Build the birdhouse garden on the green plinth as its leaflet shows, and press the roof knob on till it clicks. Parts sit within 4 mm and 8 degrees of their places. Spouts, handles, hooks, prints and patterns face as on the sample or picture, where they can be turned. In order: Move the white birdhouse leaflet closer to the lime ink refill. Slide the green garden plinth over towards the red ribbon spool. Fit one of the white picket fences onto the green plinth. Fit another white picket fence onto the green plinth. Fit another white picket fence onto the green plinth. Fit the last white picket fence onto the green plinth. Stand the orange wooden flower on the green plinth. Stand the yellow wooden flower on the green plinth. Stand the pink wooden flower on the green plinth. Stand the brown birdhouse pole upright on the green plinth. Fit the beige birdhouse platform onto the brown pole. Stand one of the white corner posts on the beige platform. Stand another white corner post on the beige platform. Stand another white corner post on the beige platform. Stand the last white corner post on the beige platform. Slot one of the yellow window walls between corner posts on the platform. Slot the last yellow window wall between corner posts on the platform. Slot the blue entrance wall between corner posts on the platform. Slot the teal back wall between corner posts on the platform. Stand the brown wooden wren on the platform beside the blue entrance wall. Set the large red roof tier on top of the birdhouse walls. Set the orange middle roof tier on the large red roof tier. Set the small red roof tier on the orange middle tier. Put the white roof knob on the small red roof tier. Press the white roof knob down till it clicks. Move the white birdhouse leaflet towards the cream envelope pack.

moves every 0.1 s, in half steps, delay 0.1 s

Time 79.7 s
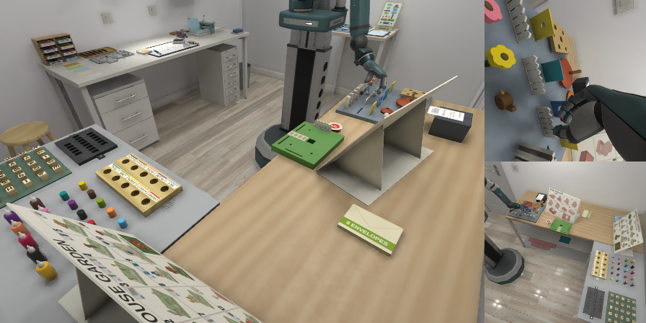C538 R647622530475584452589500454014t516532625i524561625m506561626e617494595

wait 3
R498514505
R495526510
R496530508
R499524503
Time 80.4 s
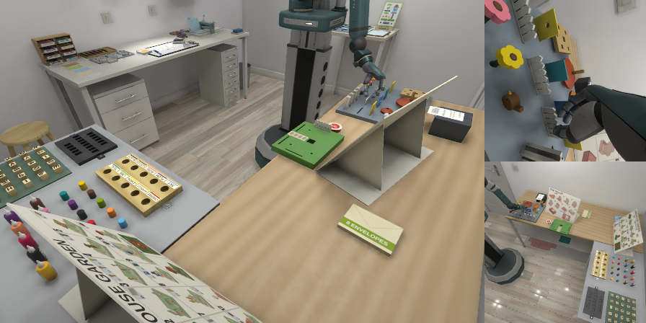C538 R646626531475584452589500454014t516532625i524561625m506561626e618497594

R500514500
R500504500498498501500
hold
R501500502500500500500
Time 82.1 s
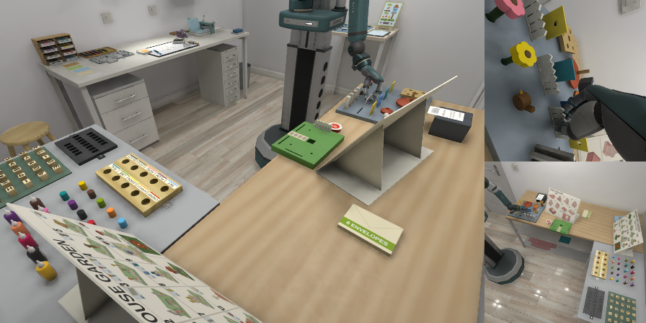C538 R646628531475584452589500454001t515539624i524556625m506554625e618499594

hold
R500486500
R500474500
R500472500
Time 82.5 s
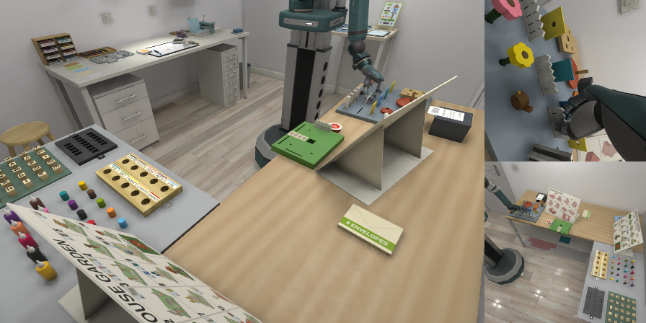C538 R646626531475584452589500454001t515539624i524556625m506554625e618497594

R498478501
R500486500
R500492500
hold
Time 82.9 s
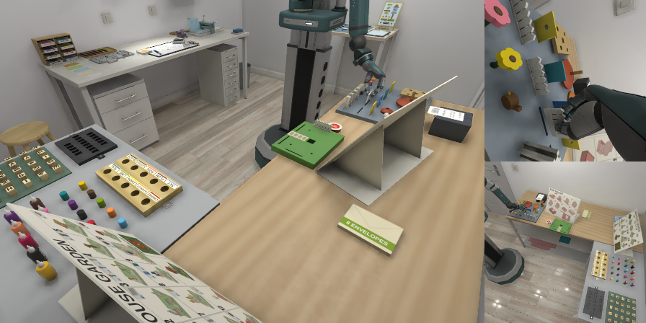C538 R646622531475584452589500454001t515539624i524555625m506554625e617494596

R498498501
hold
hold
R500500500
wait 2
R498482505
R495468515
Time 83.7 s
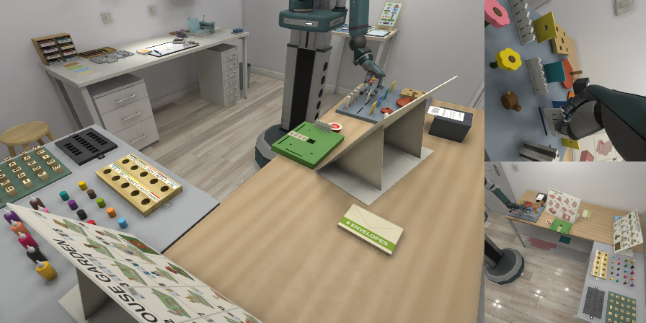C538 R646622531475584452589500454001t515539624i524555625m506554625e617493596

R488470532498498501500
R481486543
R487516530
R495540510
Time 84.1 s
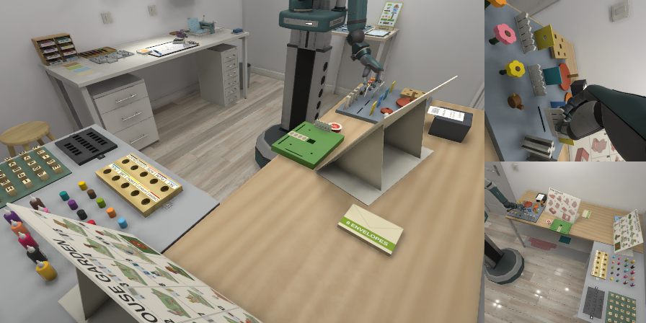C538 R644617538475583451589500455001t515539624i524555625m506554625e616489598

R498544501
R500532500499498503500
R501518502494494502500
R503508503489490504500
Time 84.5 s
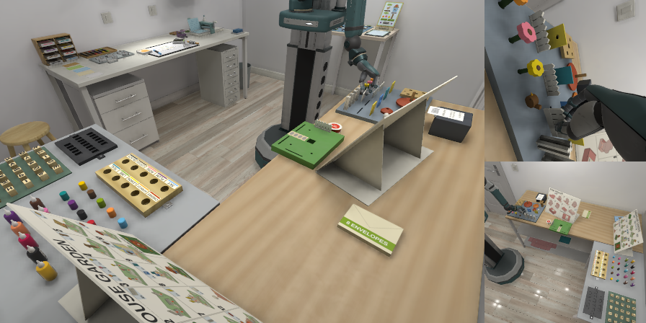C538 R643625538475583450590500456001t515539624i524555625m506554625e618495595

R503504503481486507500
R503502503476482509500
R503504503472482510500t502506499
R503506503470482511500
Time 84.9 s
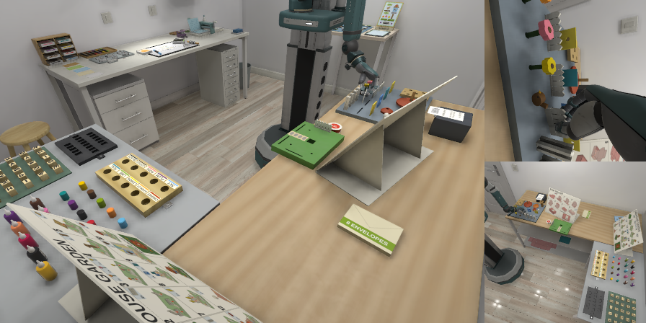C538 R644626538477573436594499466001t515539624i524555625m506554625e620499594

R503506503472484510500
R503504501473486508500
R503504501479490505500
R501502502484494503500
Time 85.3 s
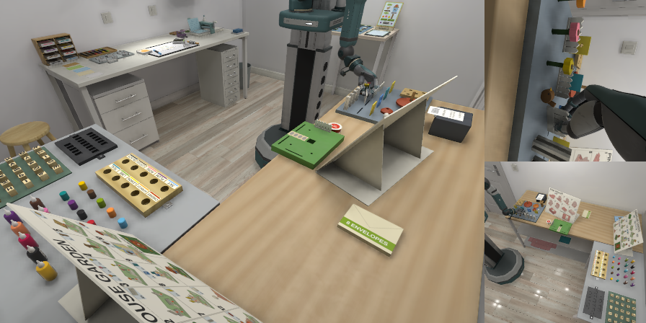C538 R645626538481557420597500476000t516539625i524555625m506554625e622505593

R501502502492496503500
hold
R500500500500500500500
hold
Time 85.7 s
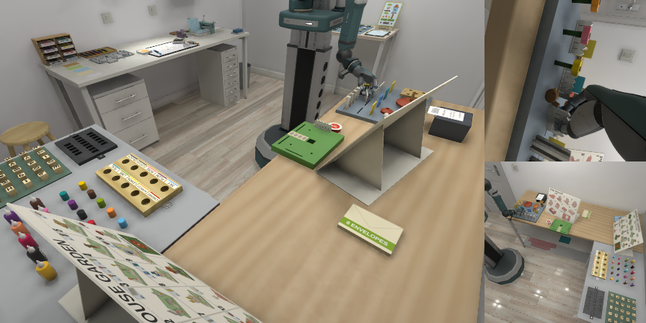C538 R645626538482553417598500478000t516539625i524555625m506554625e622507593

hold
R500482500t500505498i500498500m500497499
R500464500
R497452499
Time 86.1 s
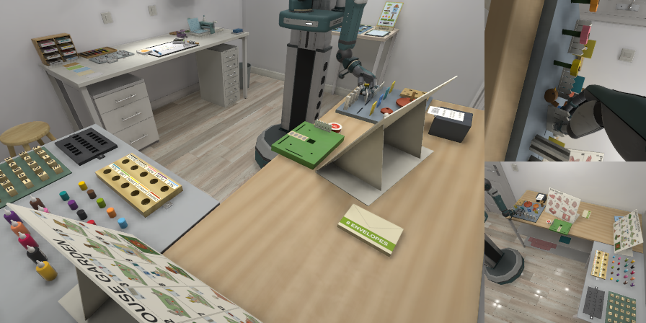C538 R645624538482553417598500478001t516539625i524555626m506554626e622503594

R494450496500502500500
R479444484502506499500
R460442472504512499500
R438446458506516498500
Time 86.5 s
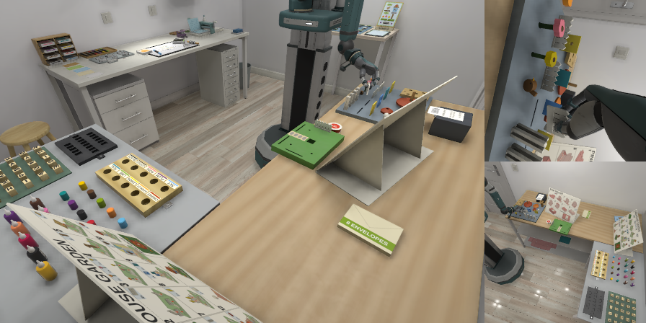C538 R643613536479554418597500476001t516539624i524555626m506554626e617492596

R424454448506520498500
R416470443506522498500
R410484439508524497500
R408492437508524497500
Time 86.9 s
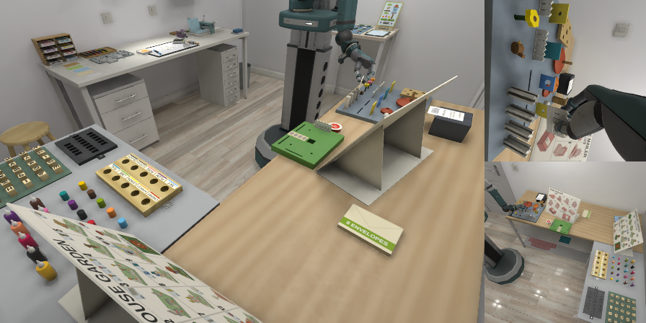C538 R627605525469558425592500461001t516539624i524555626m506554626e606486596

R410494439508524497500
R419494446505520496500
R431494456503518497500
R449496469504512499500
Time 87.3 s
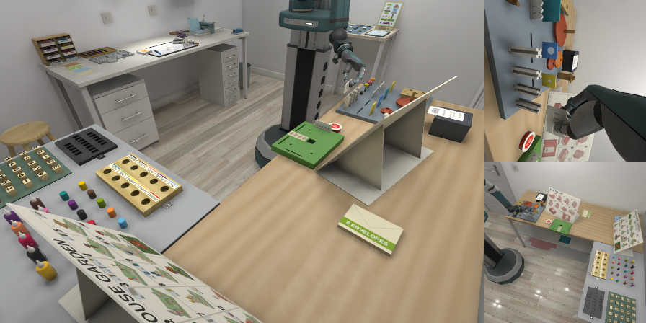C538 R609604514459562433585500447001t516539624i524555626m506554626e597486593

R465498480502508499500
R481498490
R490498495500502500500
hold
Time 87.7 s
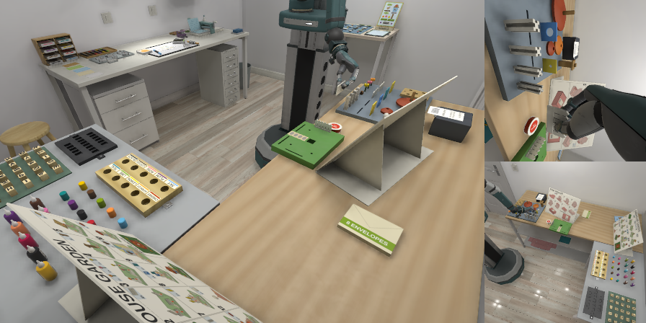C538 R603604510456563436582500443001t516539624i524555626m506554626e595486593

hold
hold
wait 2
B504500496
B514500484
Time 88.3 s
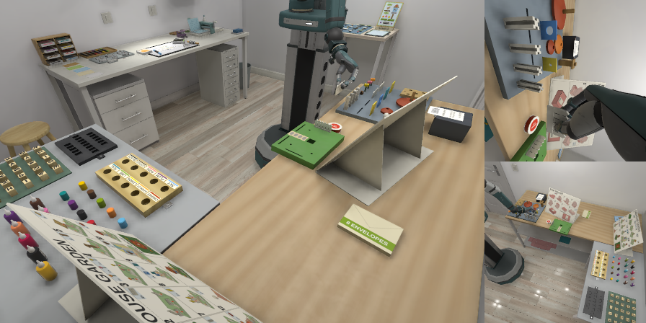C538 R602603510456563437582500443001t516539624i524555626m506554626e594486592

B529499466
R492504495 B544498450
B554497440
R497502499502500499500 B559497435
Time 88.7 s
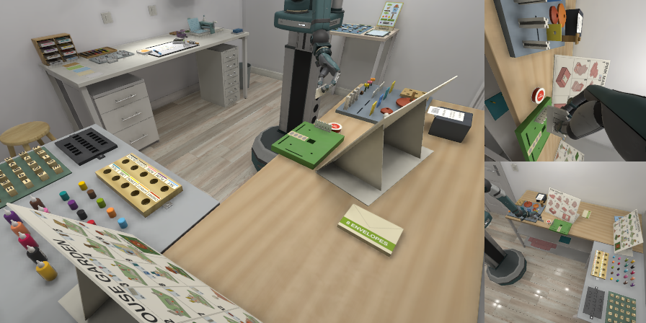C538 R568604497447563443573500432001t516539624i524555626m506554626e571486580

R499498503 B558497435
B554497440
B545498449
R503498500 B531499465
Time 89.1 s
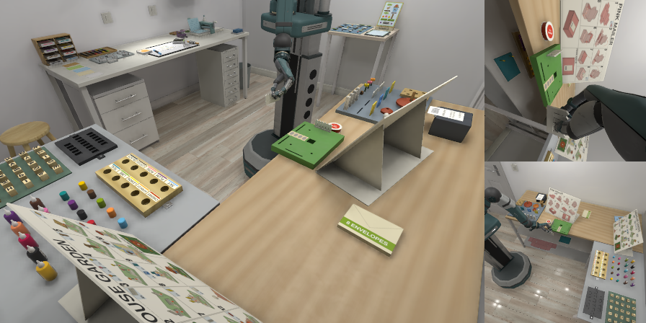C538 R520604488438564454560500420001t516539624i524555626m506554626e539486569

B516499483
R508496504 B509499501
B516500520
B531501538
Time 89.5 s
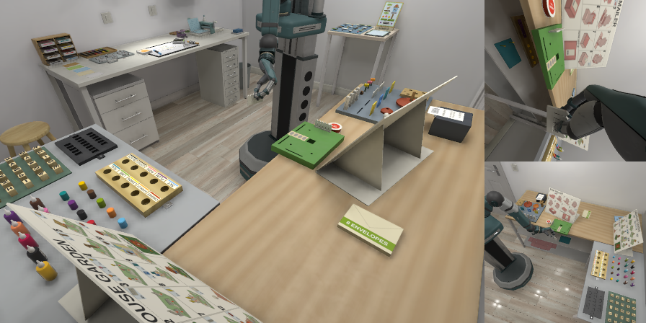C538 R515603486438564454560500420001t516539624i524555626m506554626e533486566

R496504495 B546502553
B555503562
B559503567
B558503566
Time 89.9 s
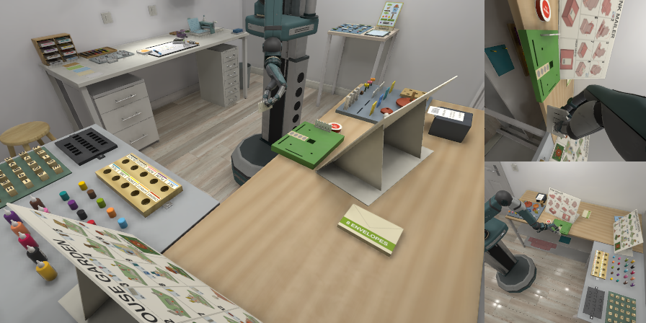C538 R525603467447564444573500431001t516539624i524555626m506554626e530486550

B553503561
B543502550
B530501534
B514500516
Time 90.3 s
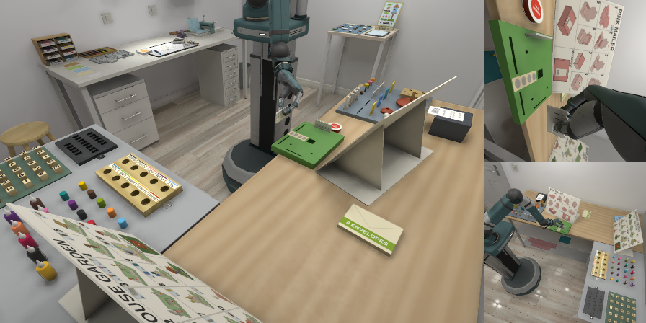C538 R537604453456564437582500443001t516539624i524555626m506554626e529486536

hold
R499498503
hold
hold
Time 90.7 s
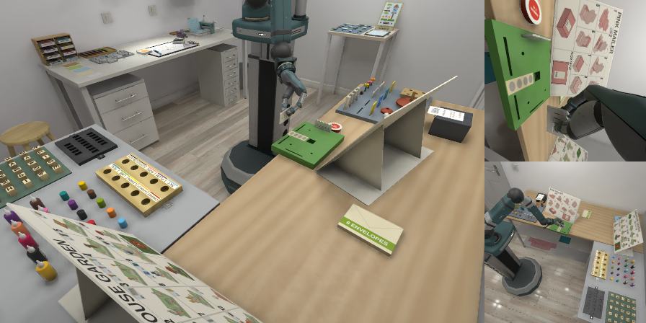C538 R538603453456564437582500443001t516539624i524555626m506554626e529486535

R500500500
hold
Rt499505499i499498499
hold
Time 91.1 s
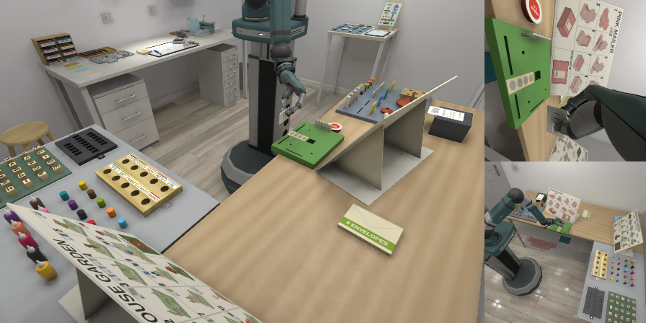C538 R537603453456564437582500443001t516539624i524555626m506554626e529486535

hold
hold
R504520501499500498500
R508542499
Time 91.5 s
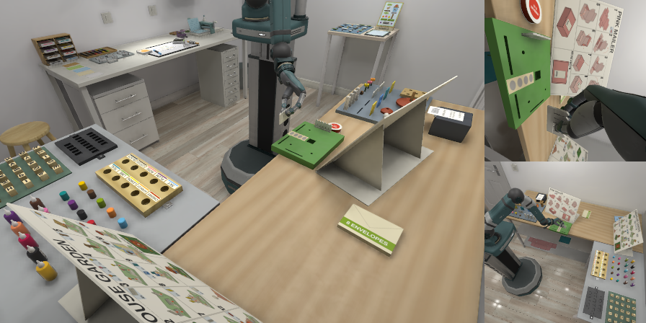C538 R538605453456564437582500443001t516539625i524555626m506554626e529487535

R510560499501500497500
R511566500501500496500
R509556501
R505538502
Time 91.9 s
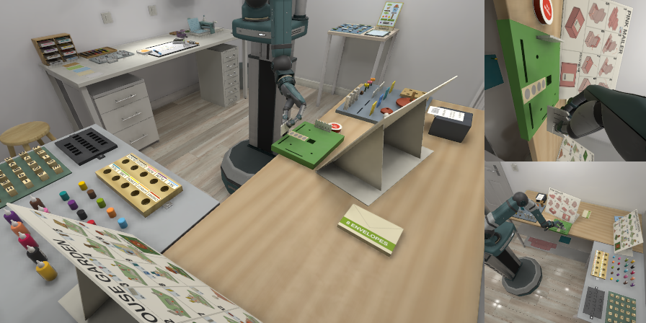C538 R540618452458565437582498443001t516539625i524555626m506554626e531498530

R503520501
R501510502
hold
R500500500
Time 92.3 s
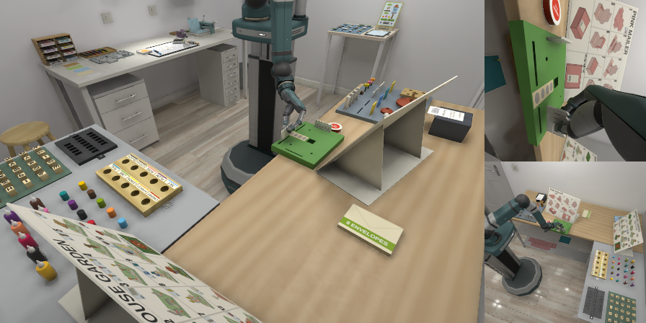C538 R540621453458565437582498443001t516539625i524555626m506554626e531500529

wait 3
R496504499
R489508500502502499500
R487510500
R490508501504502501500
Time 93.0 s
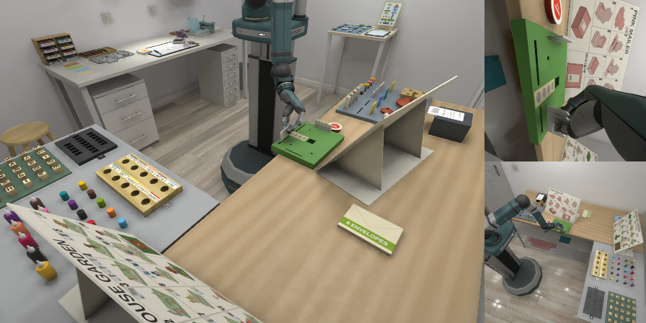C538 R539622452457565438582498442001t516539625i524555626m506554626e531501528

R494508502
R500508500
R502506499
R504502499
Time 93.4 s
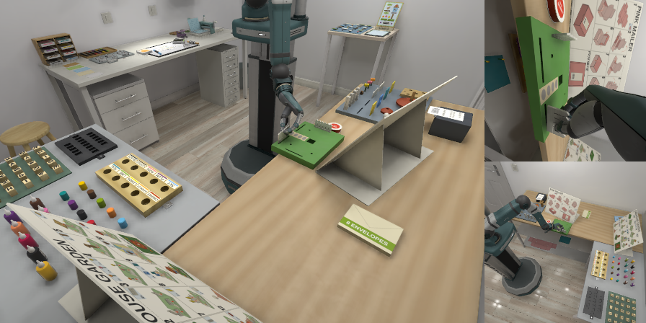C538 R538623453457566439581500442001t516539625i524555626m506554626e530502528

R504500499
R503500497
R499502498
hold
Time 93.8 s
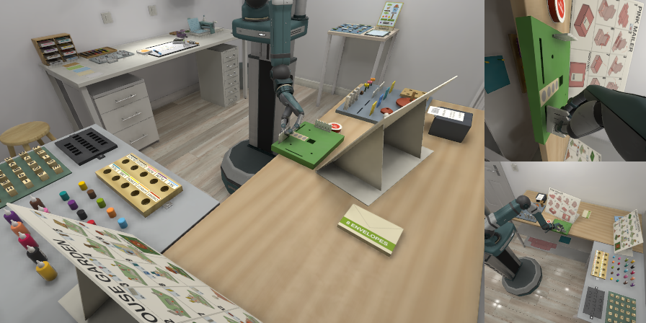C538 R538624452457566439582500442001t515539625i524555625m507554626e531503528

R497504499
R497506499
R499508498
R500508500
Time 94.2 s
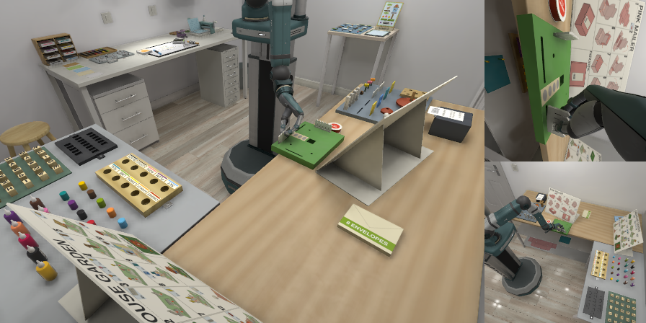C538 R538625452457566439581500442001t515539625i524555625m507554626e531504527

R501508502
R501506502
R503508501
R503510501
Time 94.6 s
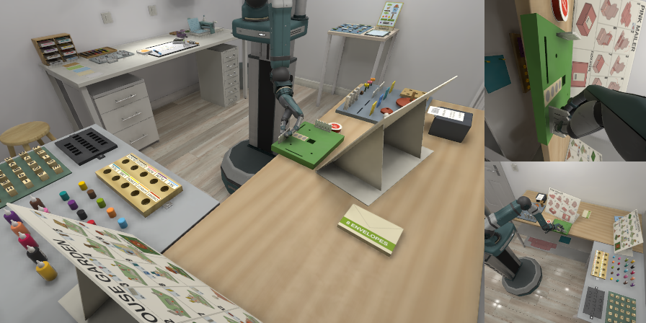C538 R538626452457566439581500442001t515539625i524555625m507554626e531505527

hold
hold
hold
R500500500t501503499i500499500m500498499
R500498500t500499500i500499500m500499500
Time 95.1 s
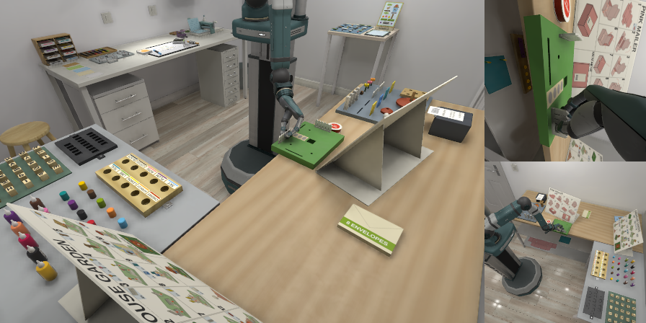C538 R538627452457566439582500442000t515539625i524555625m507554626e531505527

R500498500t500498500i500502500m500502500
Rt500496500i500504500m500505500
Rt500494500i500508500m500508500
Ri500505500m500506500
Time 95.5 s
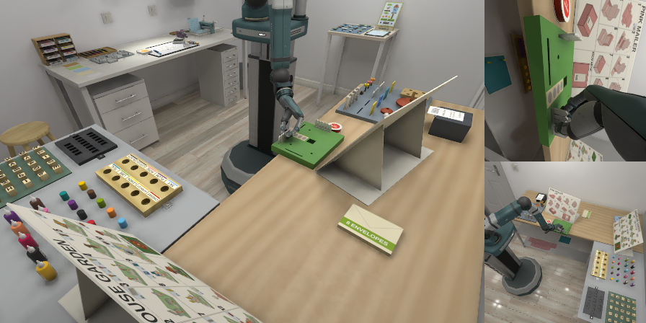C538 R538627452457566439582500442007t515536625i524558626m507557626e531505527

Rt500497500i500502500m500503500
hold
R500496500
R501482502
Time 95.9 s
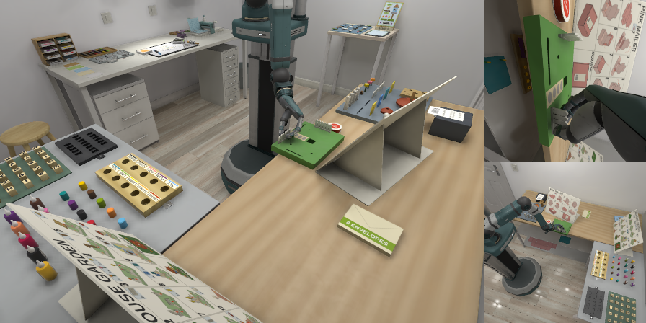C538 R538627452457566439582500442014t515532625i524561626m507562626e531505527

R501464502
R497454503499502498500
R492450503502506493500
R486460507503512484500
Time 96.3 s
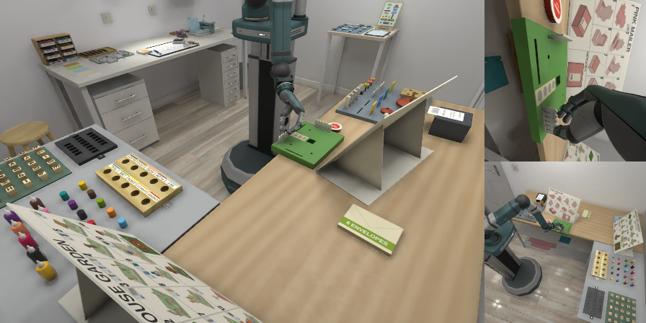C538 R538619453457567439581499441014t515532625i524561626m507562626e530497530

R479470512505520477500
R476478515505522473500
R474484517507524472500
R474486517507524472500
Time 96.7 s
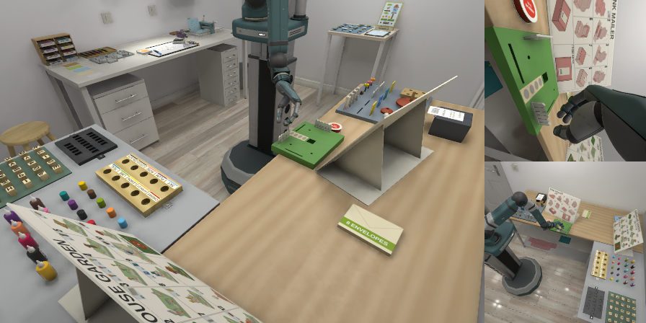C538 R534613456461576448571488430014t515532625i524561626m507562626e527491532

R476486515505524473500
R476486515505524473500
R476486515505524473500
R476486515505524473500
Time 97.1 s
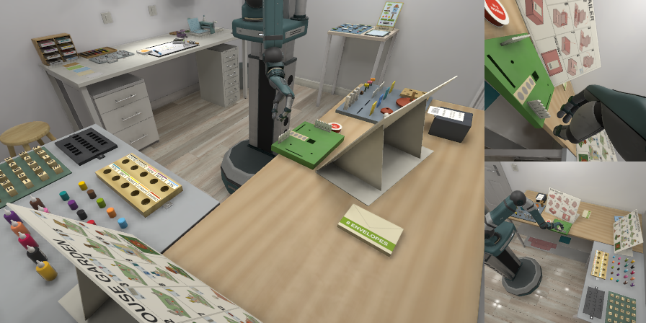C538 R530611459470585457554478419014t515532625i524561626m507562626e524487534

R474488516503526473500
R474488516503526471500
R476488515503526473500
R476488515503524473500
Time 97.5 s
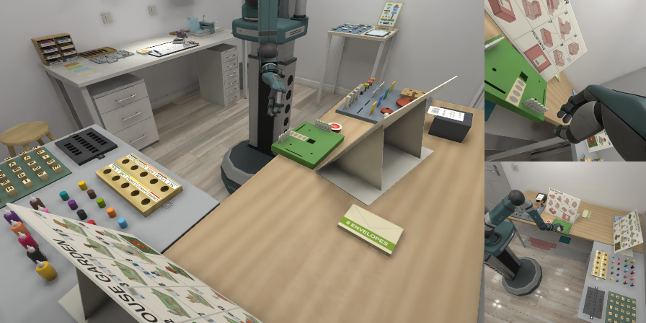C538 R525608463481592464533472410014t515532625i524561626m507562626e520483536

R476488515503524473500
R474492516503526473500
R474492516503526473500
R476490515502526474500
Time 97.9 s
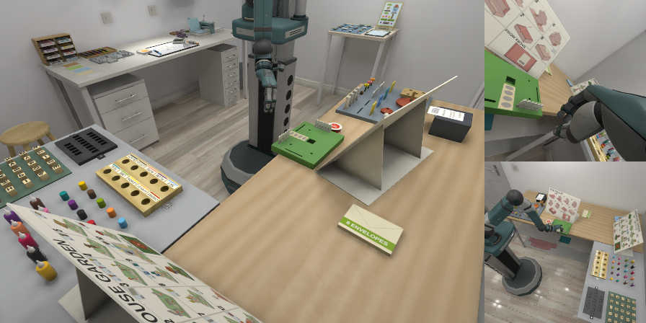C538 R520606466494595469509470405014t515532625i524561626m507562626e517481538

R476492515502526474500
R473494514502526474500
R473496514502526474500
R473496514501526472500
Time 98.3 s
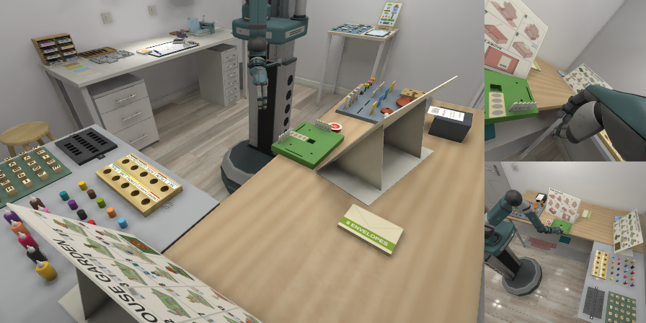C538 R516605470507595470486472405014t515532625i524561626m507562626e514479539

R474498516499526473500
R474502516500526475500
R471504514500526475500
R471506514500526475500
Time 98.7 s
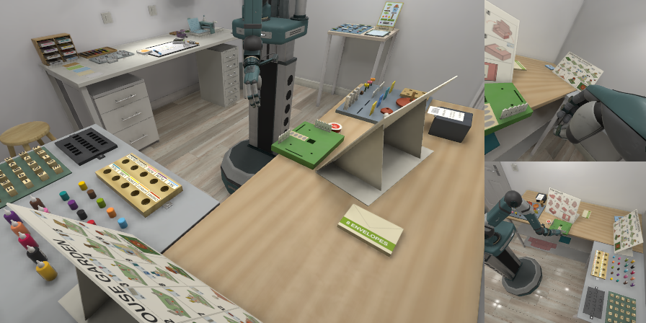C538 R511604472519593468462477410014t515532625i524561626m507562626e510479540

R472508516500528475500
R471510514499528473500
R471510514500528475500
R471510514498526475500
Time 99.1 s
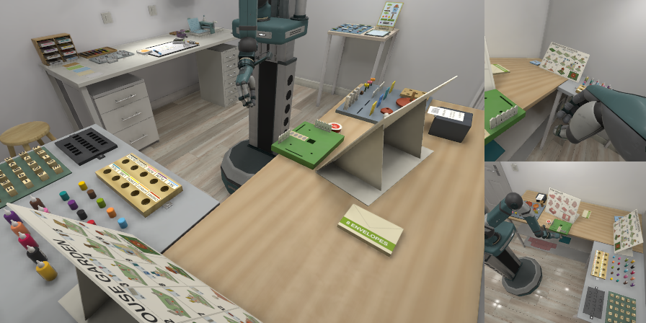C538 R506606475530587462441486420014t515532625i524561626m507562626e506480539

R471512514498526475500
R473512514499524479500
R477510512498520482500
R482506510497516486500
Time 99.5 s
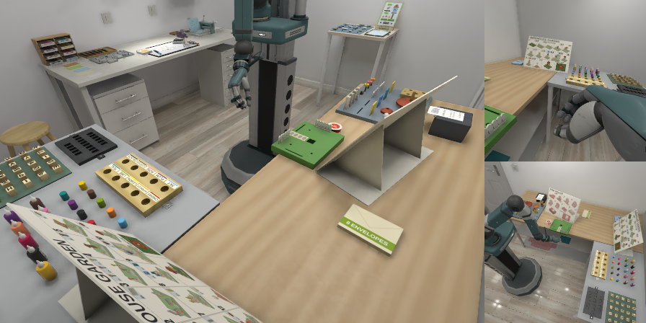C538 R501608478537581455426496432014t515532625i524561626m507562626e503482538

R487504507499510490500
R492502503
hold
R498500501500500500500
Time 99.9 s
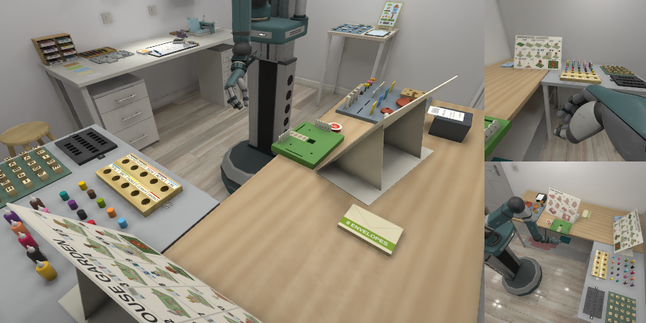C538 R499609479538579452422500438014t515532625i524561626m507562626e502483538

hold
R500500500
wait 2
B500500504
B501500510
B502500519
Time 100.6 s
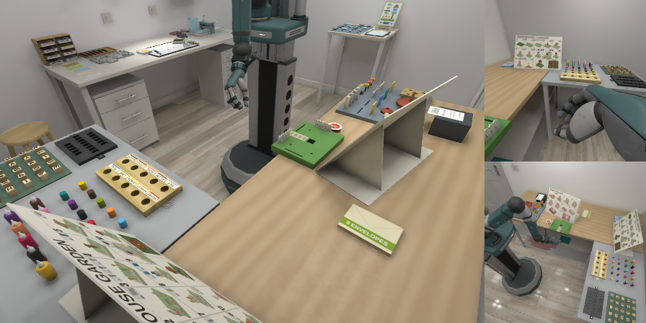C538 R500609478539579452423500437014t515532625i524561626m507562626e503483538

B502500527
R502500499 B502500535
B503500541
B504500547
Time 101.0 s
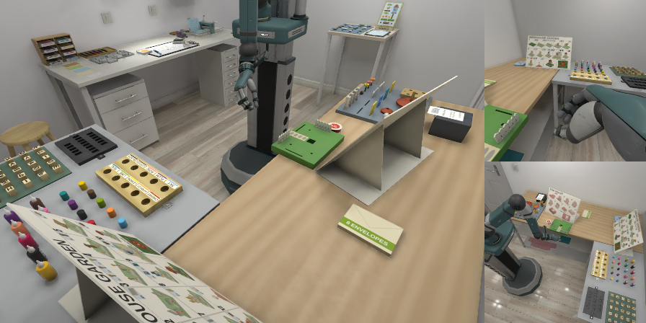C538 R513609476544579456429500430014t515532625i524561626m507562626e510483535

B504500554
B505500560
R502500502 B505500566
B506500570
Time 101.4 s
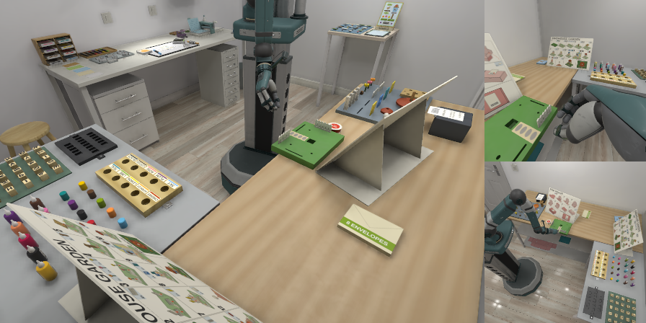C538 R537609474550579464442500418014t515532625i524561626m507562626e524483532

B506500575
B506500578
B506500582
B507500584
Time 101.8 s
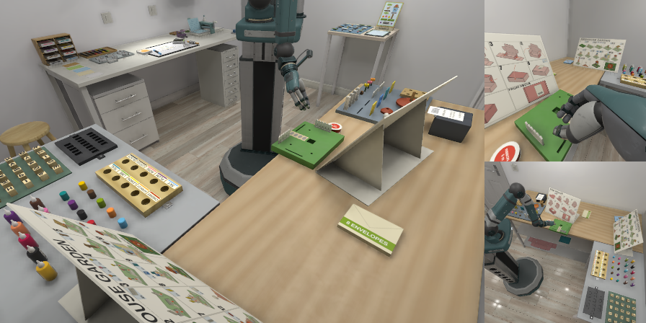C538 R568609478557579477462500408014t515532625i524561626m507562626e542483532

B507500586
B507500587
B507500588
B507500588
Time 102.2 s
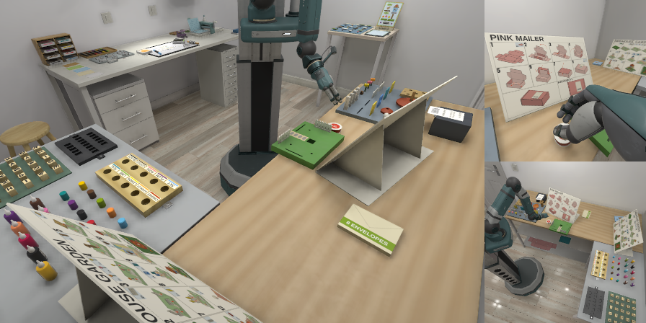C538 R600609491561579492486500401014t515532625i524561626m507562626e562483536

B507500586
B507500584
B507500581
B506500578
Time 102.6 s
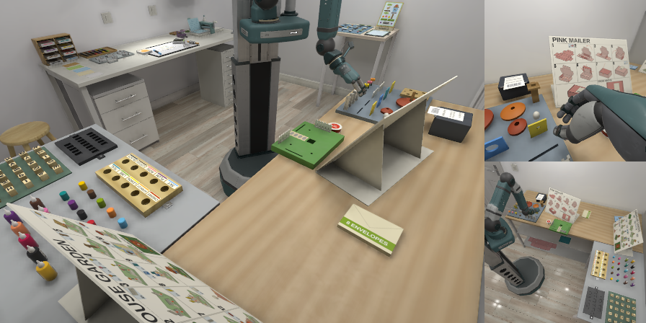C538 R628609510561579507511500401014t515532625i524561626m507562626e579483545

B506500574
B506500569
B506500564
B505500558
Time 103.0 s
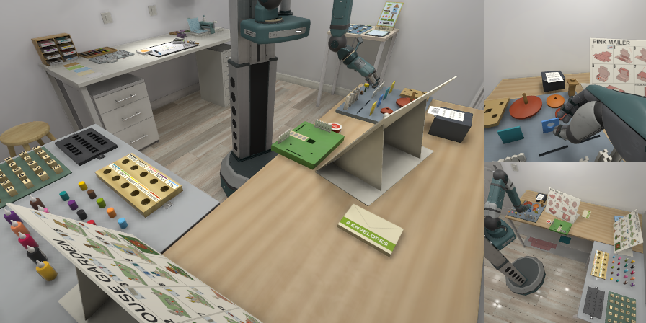C538 R646609531559579519531500405014t515532625i524561626m507562626e592483555

B504500552
B504500545
B503500538
R499500498 B503500530
